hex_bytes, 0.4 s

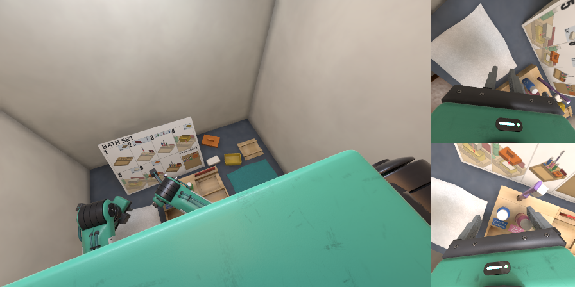R -224 780 235, -30 93 22, 61 0 79, 105. L -354 731 140, -7 98 19, 39 -15 91, 26. Base. Head -21 57. Camera 888, 0 84 54, 100 0 0

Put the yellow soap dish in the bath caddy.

83D82F74E7FB7F880D000800800800800800800C3C800800800800800
